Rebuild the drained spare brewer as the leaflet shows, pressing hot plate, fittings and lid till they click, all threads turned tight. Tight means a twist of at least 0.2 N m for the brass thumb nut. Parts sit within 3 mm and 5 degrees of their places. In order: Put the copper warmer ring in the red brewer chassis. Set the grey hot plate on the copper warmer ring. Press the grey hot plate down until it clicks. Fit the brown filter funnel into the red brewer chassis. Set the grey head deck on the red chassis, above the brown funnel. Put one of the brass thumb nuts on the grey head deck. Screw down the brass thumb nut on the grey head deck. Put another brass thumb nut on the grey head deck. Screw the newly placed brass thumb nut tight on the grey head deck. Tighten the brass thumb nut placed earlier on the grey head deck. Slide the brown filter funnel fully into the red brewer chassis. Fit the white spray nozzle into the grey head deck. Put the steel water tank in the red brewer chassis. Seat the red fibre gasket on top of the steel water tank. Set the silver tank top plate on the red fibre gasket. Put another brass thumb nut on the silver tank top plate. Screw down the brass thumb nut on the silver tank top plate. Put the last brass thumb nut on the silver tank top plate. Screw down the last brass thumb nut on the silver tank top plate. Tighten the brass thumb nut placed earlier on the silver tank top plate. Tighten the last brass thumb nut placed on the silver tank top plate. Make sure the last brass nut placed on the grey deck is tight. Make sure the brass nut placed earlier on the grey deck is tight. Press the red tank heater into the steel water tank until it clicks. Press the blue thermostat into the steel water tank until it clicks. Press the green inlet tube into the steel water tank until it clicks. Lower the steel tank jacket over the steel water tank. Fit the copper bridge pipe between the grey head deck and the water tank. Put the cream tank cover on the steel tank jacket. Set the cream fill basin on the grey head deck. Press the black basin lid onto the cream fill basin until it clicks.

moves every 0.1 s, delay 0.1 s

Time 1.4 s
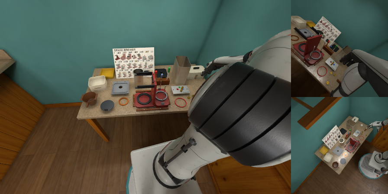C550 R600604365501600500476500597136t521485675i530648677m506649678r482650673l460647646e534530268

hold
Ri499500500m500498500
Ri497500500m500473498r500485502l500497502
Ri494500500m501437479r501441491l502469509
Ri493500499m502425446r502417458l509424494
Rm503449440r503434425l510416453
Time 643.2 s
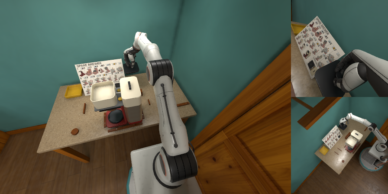C550 R468639461500600501431499573019t521544676i534584679m508585678r486561580l469559572e518569340

R494448478
R493450477
R492453475
R490462469499499500500
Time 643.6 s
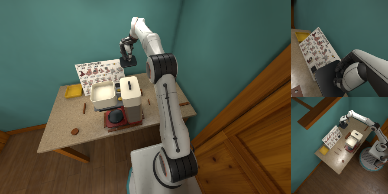C550 R465617452500600501431499573019t521544676i534584679m508585678r486561580l469559572e518559331

R489472462
R486484455
R485492450
R484497446t503527491i497484494
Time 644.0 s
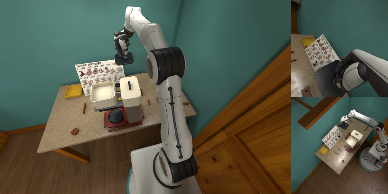C550 R460604437500600501431499572019t521544676i534584679m508585678r486561580l469559572e519547317

R483498445
R483499446
R483499446
R484498445
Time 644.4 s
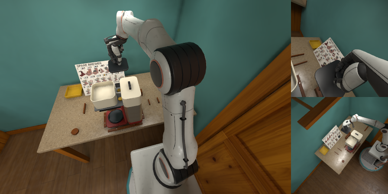C550 R453604414500600501431499572019t521544676i534584678m508585678r486561580l469559572e522536298

R484498446
R484499446
R484499447
R484499446
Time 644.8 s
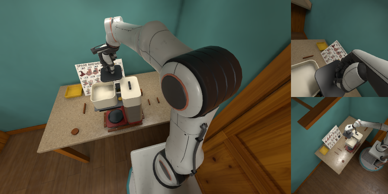C550 R445604391500600502431499572019t521544676i534584678m508585678r486561580l469559572e526531282

R485500449499499500500
R487503456
R490506466
R494507479
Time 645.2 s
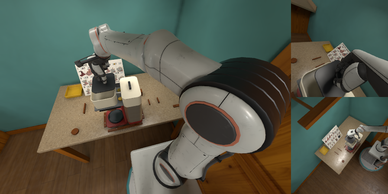C550 R439605369500600502431499572019t521544676i534584678m508585678r486561580l469559572e533530271

R498506489
R500503496
hold
hold
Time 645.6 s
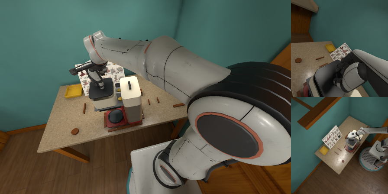C550 R437608363500600501430499572019t521544676i534584678m508585678r486561580l469559572e535530269

R502499500499500500500
hold
hold
hold
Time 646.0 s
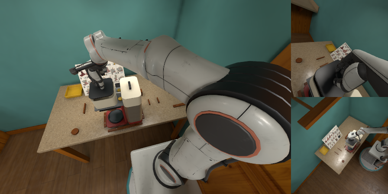C550 R437608363500600500430500572019t521544676i534584678m508585678r486561580l469559572e534530269

hold
hold
R502499500
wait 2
R501499500
hold
R502500499
R503500498500499501500
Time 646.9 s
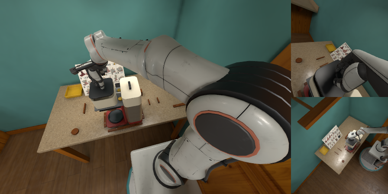C550 R437608363500600500430500572019t521544676i534584678m508585678r486561580l469559572e534530269

R505501497500499502500
R506502497500499502500
R504502497500500502500
R502500498500500501500
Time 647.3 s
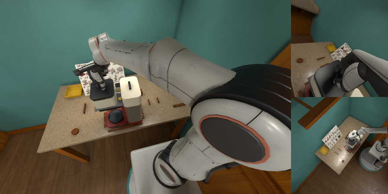C550 R438609362498600500430498571019t521544676i534584678m508585678r486561580l469559572e536530268

hold
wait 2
R501500500501500500500
R501502499
R501503499501501500500
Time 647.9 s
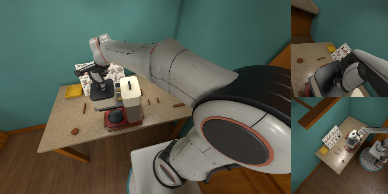C550 R438609362497600500430498571019t521544676i534584678m508585678r486561580l469559572e536530267

R501504499
R501504499
R501504500
R501504500
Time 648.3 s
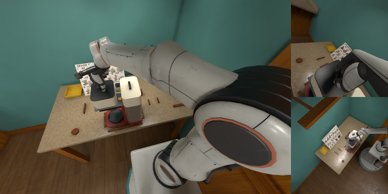C550 R438611362497600501430497572019t521544676i534584678m508585678r486561580l469559572e536530267

R501499500
hold
hold
hold
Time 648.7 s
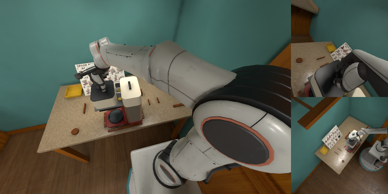C550 R438611362497600501430497572019t521544676i534584678m508585678r486561580l469559572e536530267

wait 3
R501499501
R501499502
hold
R501499501
hold
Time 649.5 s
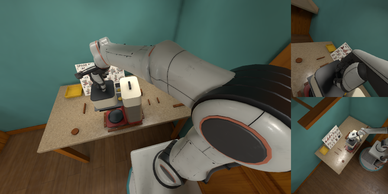C550 R438611362497600501430498572019t521544676i534584678m508585678r486561580l469559572e536530267

hold
R501500500t503532489i497481493m500486494
R501502500t504538486i496478491m500483492
R501505500t504539485
R501507500
R501509500i496478491
R501510500
R501511500
R501511500i496480492m499482491
R501511500
hold
R501512500
hold
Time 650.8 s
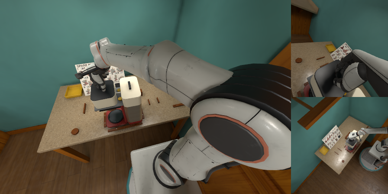C550 R438612363497600501430497572019t522544676i534583678m509585678r486561580l469559572e535530268

hold
R501508500t502520494i498490497m499491496
R501504500t500499500i500499500m500499500
R501501500i500501500m500501500
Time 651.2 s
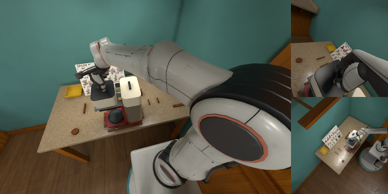C550 R438612363497600501430498572019t522544676i535584678m509585678r486561580l469559572e535530268

R501496500t500499500i500501500m500501500
R501487499t500499500i500502500m500502500
R500477498t500498500i500502500m500502500
R498468495t500493500i499510500m500508500r500497504l501497503
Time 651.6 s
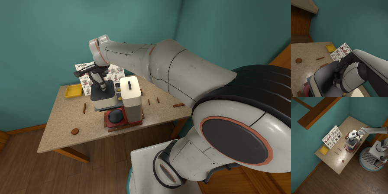C550 R438608362497600501430497572024t522541677i535586679m509588678r486561580l469559572e536530267

R496464492t500489500i499515500m500513500r500495505l500498504
R495462489t500486500i499517500m500516500r500498508l501498508
R494462487t500491500m500512500r500499506l501499506
R495470489i500506499r500499504l501500503
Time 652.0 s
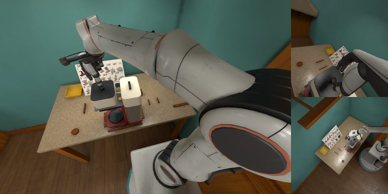C550 R436593358497600501430497572055t521528677i534604679m509604678r486557587l469556579e538530265

R497481493r500500503l500500502
R498492497r500500503l500500502
R500497500500499500500r500500503l501499503
Rr500500503l501500502
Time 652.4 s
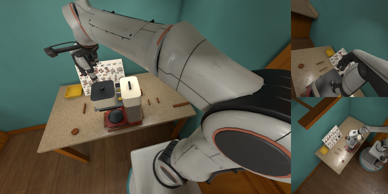C550 R434586356497600501430497572061t521525677i534607678m509607678r486556591l469556582e538530265

Rr500501502l501500502
Rl500500501
hold
hold
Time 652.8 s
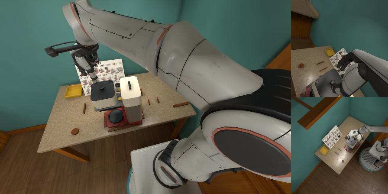C550 R434586356497600501430497571061t521525677i534607678m509607678r486557594l470556585e538530265

hold
hold
hold
hold
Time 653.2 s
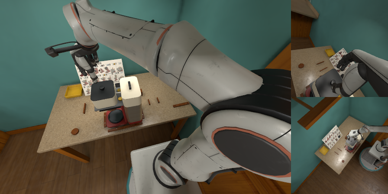C550 R434586356497600501430497571061t521525677i534607678m509607678r486557594l470556585e538530265

done
